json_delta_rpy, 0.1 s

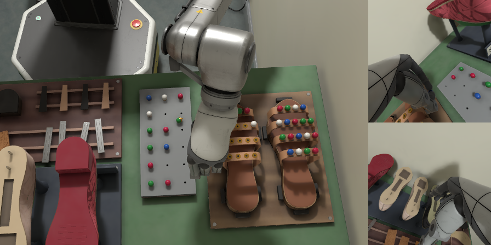R 630 56 301, 0 0 -100, 100 0 0, 104, tips 9 -10 133, 25 112 135, 7 113 135, -11 113 131. L 634 484 66, 8 0 -100, -99 12 -8, 0, tips 18 -39 123, 19 -60 124, 7 -47 72, -11 -45 64. Base. Camera 862 483 839, -37 -5 -93, -9 100 -2

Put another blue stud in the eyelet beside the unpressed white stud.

{"left": {"position": {"x": -13.2, "y": 13.0, "z": 7.1}, "middle": {"middle_x": 0.1, "middle_y": 0.0, "middle_z": 1.1}, "ring": {"ring_x": 0.0, "ring_y": 0.1, "ring_z": 1.0}}}
